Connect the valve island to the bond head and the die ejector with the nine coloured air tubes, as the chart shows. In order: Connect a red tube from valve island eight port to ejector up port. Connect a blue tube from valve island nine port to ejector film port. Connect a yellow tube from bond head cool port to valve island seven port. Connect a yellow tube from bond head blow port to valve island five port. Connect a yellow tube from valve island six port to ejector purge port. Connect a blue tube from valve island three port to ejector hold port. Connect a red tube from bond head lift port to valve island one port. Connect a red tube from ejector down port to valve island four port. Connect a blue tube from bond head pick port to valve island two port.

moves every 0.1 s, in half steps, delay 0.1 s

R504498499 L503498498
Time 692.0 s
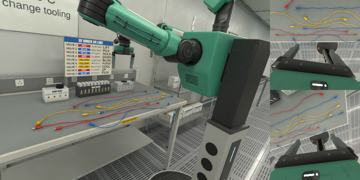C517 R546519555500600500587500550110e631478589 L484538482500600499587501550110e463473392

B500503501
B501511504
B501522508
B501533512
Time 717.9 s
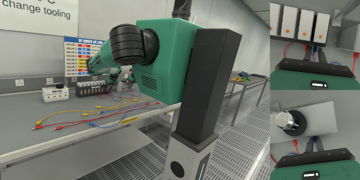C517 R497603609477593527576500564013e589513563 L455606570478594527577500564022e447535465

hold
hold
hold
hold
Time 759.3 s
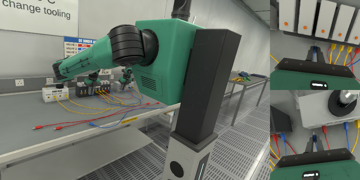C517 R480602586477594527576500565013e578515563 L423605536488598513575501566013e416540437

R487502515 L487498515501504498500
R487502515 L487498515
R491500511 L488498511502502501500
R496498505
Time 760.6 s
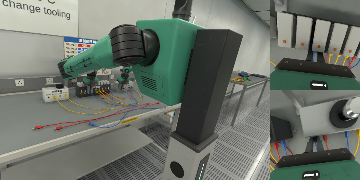C517 R476603591479594526576500565013e571516562 L419605541490599512577500564013e420538443

hold
hold
R495498503 L496498502
R502498494 L502498494
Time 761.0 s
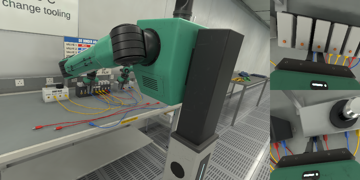C517 R476603591478594526576500565013e572516562 L419605541490599513577500564013e420538442

R504498493 L504498493
hold
hold
hold
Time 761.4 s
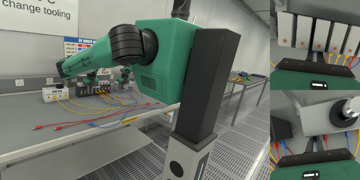C517 R476603591477594527576500565013e573516563 L419605541489598514577500564013e418538441

hold
R502498494500500500510 L502498494500500500510
R502498494500500500509 L502498494498500499509
L502496494
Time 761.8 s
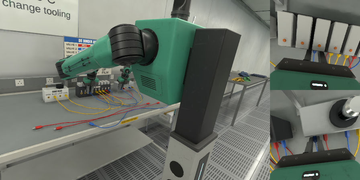C517 R476603590477594527576500565022e574516563 L419605541489598514577500564022e418538440

hold
R504488495500504500500 L503484490502494501500
R509468489500510500500 L510460477502486501500
R524454475500522500500 L506448444502476501500
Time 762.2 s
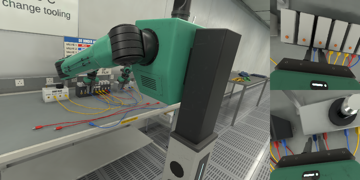C517 R477601590478594527578500563022e574515563 L420603539488598513575500567022e418538440

R542456460500536500500 L493454404503464503500
R557466446500546500500 L477472373503456503500e443500401
R565478440500548500500 L471488362503454503500
R570488436498548499500 L465498362502454504500
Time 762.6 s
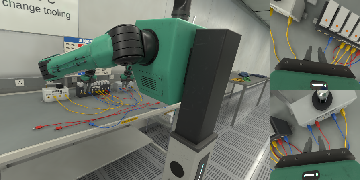C517 R488593579487594533594501535022e583511564 L416594515482598512550499587022e405537418

R573496436498548499500 L465502362500454503500
R573500436500548500500 L464504361500454503500
R574502435500548500500e524506500 L464506361499452504500e480496388
R574504435498548499500e523506498 L464504361499452504500e486490390
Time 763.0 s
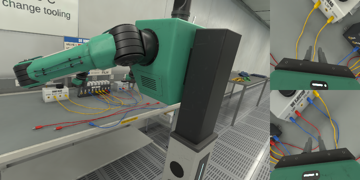C517 R504593566499594535600501500022e590512564 L408595486476597505518499598022e399538392

R574506435498548499500 L464504361499454504500e493488389
R576506433498548499500 L467504361499454504500e498482388
R573506433500546500500 L467504361499454504500e503474389
R573508433500548500500 L465504362499454504500e507466393
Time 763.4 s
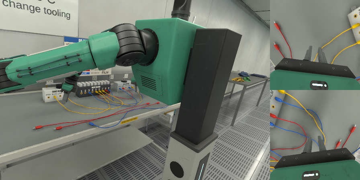C517 R518594553510594533595501469022e595513564 L401596459472596497487499599022e398535373

R573510433498548499500 L467504364499454504500
R566514441498548499500 L469508368496454505500
R556518450500548500500 L470514372496454505500
R542522460500546500500 L476522395497454503500
